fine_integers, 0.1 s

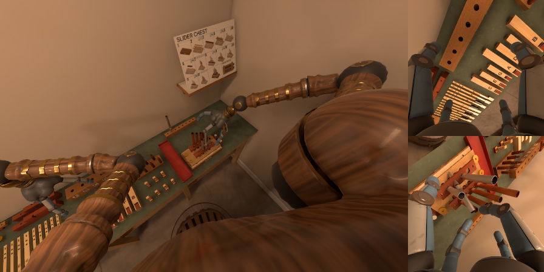R 572 -273 994, 24 56 -79, 86 26 44, 180, tips 0 -115 178, 25 0 179, 0 85 179, -25 0 179. L 536 541 981, 0 0 -100, 0 -100 0, 195, tips 0 110 179, 110 0 179, 0 -110 179, -110 0 179. Base. Head -25 56. Camera 101 -32 1715, 50 -24 -83, -42 -91 0
57230,-27317,99389,-15810,-24026,-9606,18009,0,-11498,17779,2470,-41,17920,4,8471,17926,-2499,-4,17885,53614,54057,98063,-31404,0,34,19540,0,10973,17884,10977,2,17882,0,-10982,17880,-10982,1,17879,0,0,0,-4378,9800

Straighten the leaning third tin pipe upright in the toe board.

57085,-27525,98909,-15210,-24083,-9447,18063,0,-11551,17829,2434,-41,17904,4,8507,17923,-2556,4,17926,53621,54058,98046,-31413,3,36,19540,0,10973,17884,10977,2,17882,0,-10981,17880,-10982,1,17879,-2,-3,-2,-4355,9800
